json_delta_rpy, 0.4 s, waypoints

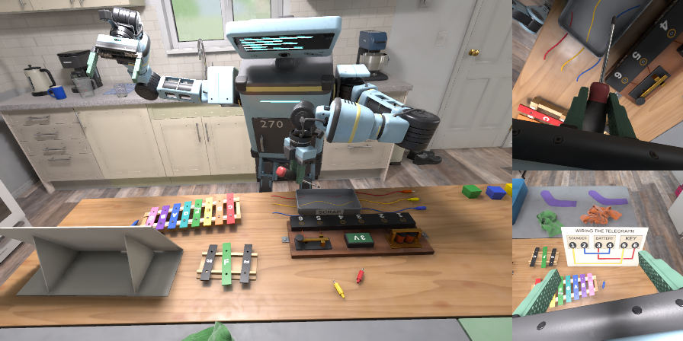R 404 -475 503, 78 8 -62, 26 -94 20, 110. L 391 62 173, 5 -6 -100, 83 56 1, 27. Base. Camera 1089 74 637, -83 -17 -53, -17 98 -5

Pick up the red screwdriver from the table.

{"right": {"position": {"x": 0.1, "y": 0.4, "z": -0.5}}, "left": {"position": {"x": -2.5, "y": -4.0, "z": 1.4}, "rotation": {"roll": -0.3, "pitch": 0.1, "yaw": 0.6}, "grip": 0.00}}
